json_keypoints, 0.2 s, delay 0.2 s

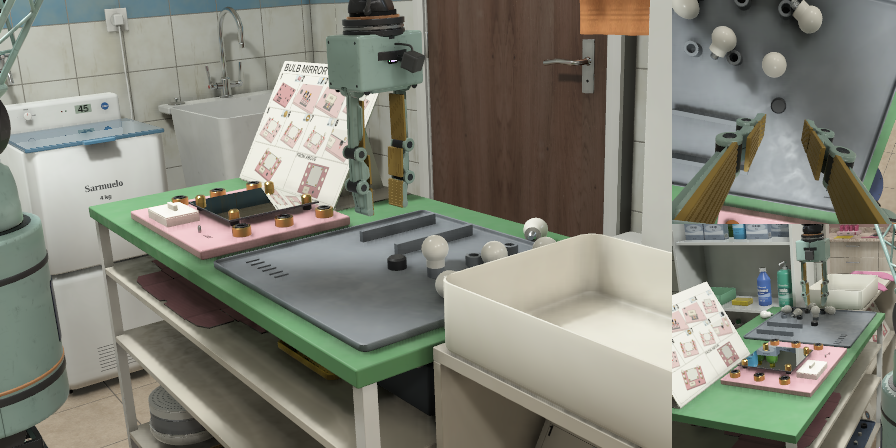R 534 -544 121, -1 0 -100, -100 -6 1, 54. Base. Camera -170 -1557 430, 50 82 -27, 84 -54 -7
{"arm": {"points": [535.0, -544.2, 241.4, 571.0, -541.2, 121.2, 497.5, -546.0, 121.6]}, "base": [0.0, 0.0, 0.000]}

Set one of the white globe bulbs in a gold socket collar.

{"arm": {"points": [563.0, -619.4, 237.6, 600.2, -619.8, 117.7, 526.5, -620.3, 117.5]}, "base": [0.0, 0.1, 0.000]}
